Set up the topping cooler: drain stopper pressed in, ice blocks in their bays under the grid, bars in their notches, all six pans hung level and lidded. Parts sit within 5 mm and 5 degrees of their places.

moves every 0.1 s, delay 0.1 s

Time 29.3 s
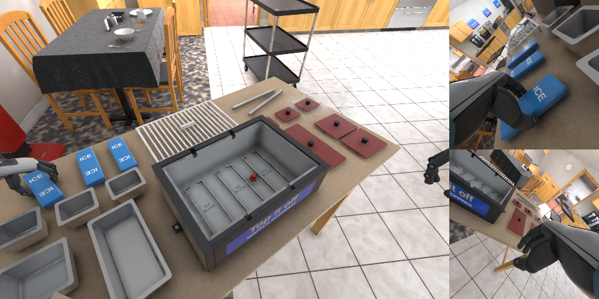C546 R612590312500600501467498594020t515529624i524564625m506564625e624566222 L357634342502600502437503422050t515486624i521422625m504421625e383576271 E516546

Lt503466491i499522495m500513497
hold
hold
L501485500
L502470500
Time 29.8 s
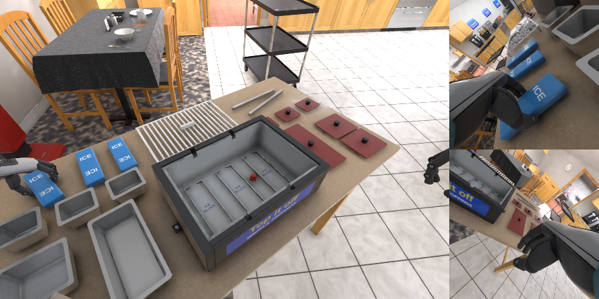C546 R613590312500600501467498594020t515529624i524564625m506564625e624566222 L357634342502600502437503422049t515485624i521422625m504421625e382576270 E516546

L506461499
L512460498
L521463497
L530469496500501499500
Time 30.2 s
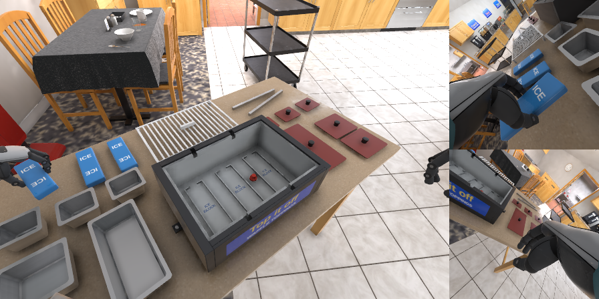C546 R613590312500600501467498594020t515529624i524564625m506564625e624566222 L361617342502600503437503422049t516485624i521422625m504421625e380576264 E516546

L540477494500503499500
L547484493500504499500
L551489493500504499500
L552491493500504499500
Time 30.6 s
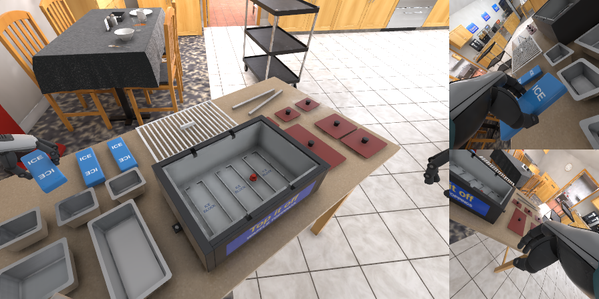C546 R613590312500600501467499594020t515529624i524564625m506564625e624566222 L378609339502600503434503425049t516485624i521422625m504421625e382582257 E516546

L553492493500504499500
L553493493500504500500
L553493493500504500500
L553492493500503499500
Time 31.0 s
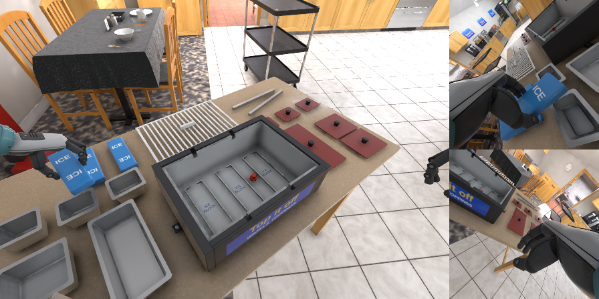C546 R612590312500600501467499594020t515529624i524564625m506564625e624566222 L401605336501600502430503429049t516485624i521422625m504421625e385586255 E516546

L552492494500503499500
L552492494500504499500
L553492493500504499500e510507510
L553492493500503499500t501467491e512507513
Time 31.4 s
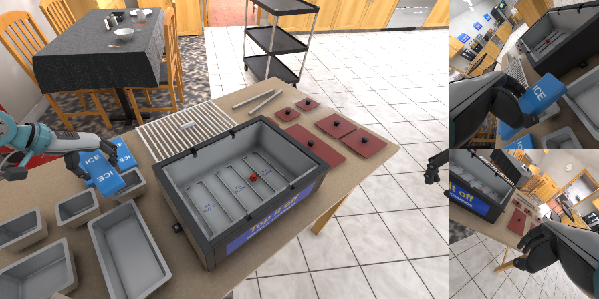C546 R612590312500600501467499594020t515529624i524564625m506564625e624566222 L424602333502600502427503432049t516485624i521422625m504421625e389589258 E516546

L553492493500503499500e512506516
L552492493500503499500e513505519
L552492493500504499500e515506522
L552492493500504499500e520506525
